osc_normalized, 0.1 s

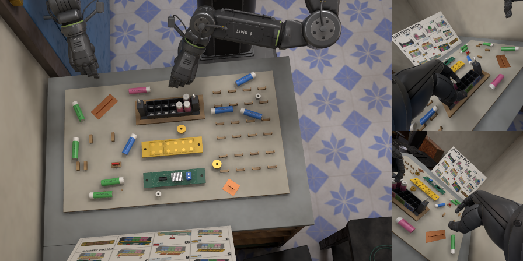R 362 -396 189, 20 11 -97, 97 11 21, 13, tips 13 21 105, 13 57 105, 5 37 63, -8 34 55, -18 33 50. L 374 -195 120, -4 -34 -94, -95 31 -6, 14, tips 13 -21 105, 13 -58 106, 6 -37 63, -8 -33 56, -18 -33 50. Base. Camera 960 -101 1364, -32 -3 -95, 7 100 -6

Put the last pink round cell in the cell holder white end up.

[0.002, -0.028, 0.015, -0.019, -0.013, 0.000, 0.67, 0.000, 0.000, 0.000, 0.000, 0.000, 0.000, 0.000, 0.000, 0.000, 0.000, 0.000, 0.000, 0.000, 0.000, 0.000, -0.029, -0.101, -0.047, -0.063, 0.034, 0.100, 0.67, 0.000, 0.000, 0.000, 0.000, 0.000, 0.000, 0.000, 0.000, 0.000, 0.000, 0.000, 0.000, 0.000, 0.000, 0.000, 0.000, 0.000, 0.000]
